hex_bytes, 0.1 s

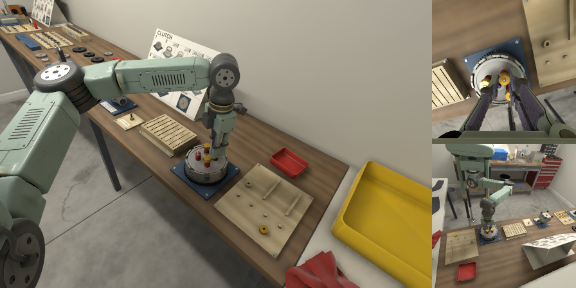R 37 444 479, 0 100 -1, 49 -1 -87, 19. Base. Camera 547, 5 66 75, 100 -8 0

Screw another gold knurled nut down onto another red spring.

8008008008077FE5C1B6F800800800
